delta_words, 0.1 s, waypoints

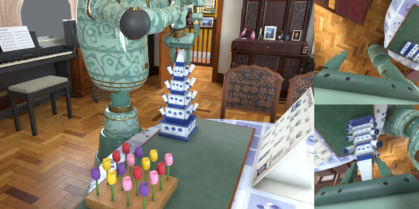R 105 214 1133, 13 94 31, -91 -1 41, 56. L 229 146 1571, 0 100 0, -25 0 -97, 110. Base. Camera 568, 0 34 94, 100 -1 0

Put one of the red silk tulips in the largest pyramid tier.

R up 13 tipaway 0 L right 0 tipaway 0 B500500499
